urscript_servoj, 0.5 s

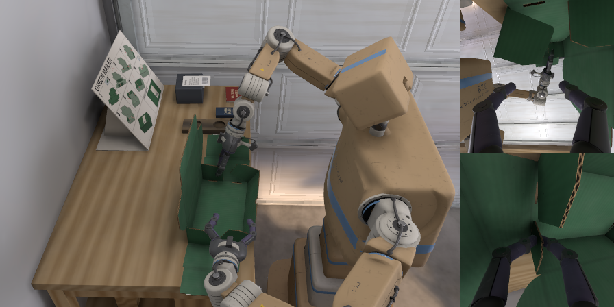R joints 121 25 -112 109 -54 2 86, 459 -115 866, 32 27 -91, -6 96 26, 0, tips 0 -7 145, 0 6 146. L joints 99 62 -111 104 -4 49 -23, 396 148 945, -4 -98 -20, 99 -6 9, 74, tips 0 46 146, 0 -45 147. Torso joints 365. Base. Camera 362 853 1825, 5 -74 -67, -100 -7 1
servoj([2.1170, 0.4324, -1.9610, 1.9103, -0.9475, 0.0360, 1.4926]) # right
rq_move(255) # right
set_thumb([0.000, -0.007, 0.145]) # right
set_index([0.000, 0.006, 0.146]) # right
servoj([1.7204, 1.0899, -1.9387, 1.8200, -0.0624, 0.8596, -0.4004]) # left
rq_move(105) # left
set_thumb([0.000, 0.046, 0.146]) # left
set_index([0.000, -0.045, 0.147]) # left
set_torso([0.365])
set_base([0.000, 0.000, 0.0000])

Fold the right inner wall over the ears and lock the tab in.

servoj([2.1119, 0.4313, -1.9629, 1.9056, -0.9449, 0.0397, 1.4888]) # right
set_thumb([0.000, 0.011, 0.135]) # right
set_index([0.000, -0.029, 0.122]) # right
servoj([1.6610, 1.0608, -1.9535, 1.7870, -0.0410, 0.8530, -0.4475]) # left
set_base([0.000, 0.000, -0.0004])
